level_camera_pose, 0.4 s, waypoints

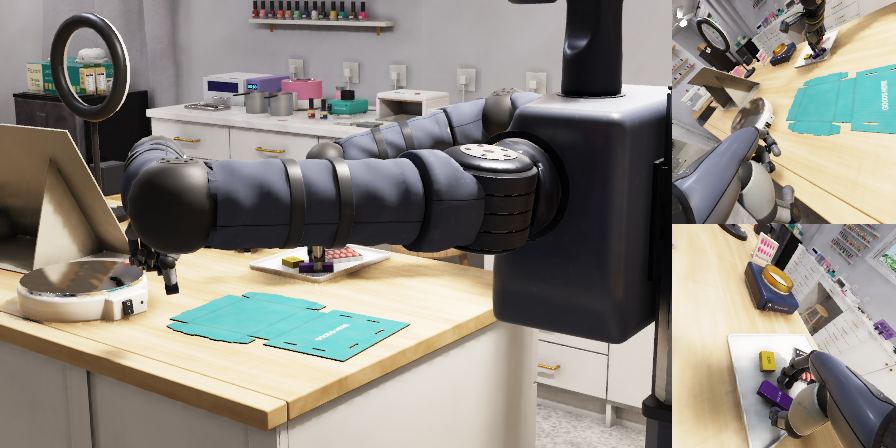R -41 514 1902, 0 100 0, -6 0 100, 33, tips 15 23 124, 23 71 125, 6 71 125, -10 40 66, -22 39 60. L -233 431 1448, 0 100 0, 21 0 -98, 27, tips 16 -18 106, 16 -76 107, 6 -44 74, -10 -40 66, -22 -39 60. Base. Camera 538, 0 23 97, 100 2 0
R490629726500600500494500600033t500500500i500500500m500500500r500500500l500500500 L442608612500600500521500402027t500500500i500500500m500500500r500500500l500500500 B500500500

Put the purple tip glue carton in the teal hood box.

R490630726500600500496500600024t500507500i500494500m500493500 L442608612500600500521500402028l500499500 B500500501
